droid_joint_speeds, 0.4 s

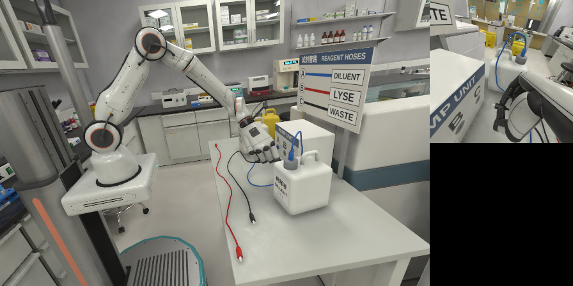R joints -10 33 103 136 -57 -9, 705 -42 80, 41 -2 -91, -7 -100 -1, 0, tips 24 50 154, 26 80 156, 9 64 89, -14 61 80, -31 59 72. Torso joints 519. Base. Camera 370 -725 495, 11 92 -38, 98 -17 -11

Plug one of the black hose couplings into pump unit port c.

[0.04, 0.14, -0.14, -0.02, 0.02, -0.03, 1.00, 0.000, 0.000, 0.000, 0.000, 0.000, 0.000, 0.000, 0.000, 0.000, 0.000, 0.000, 0.000, 0.000, 0.000, 0.000, 0.000, 0.000, 0.000, 0.000]
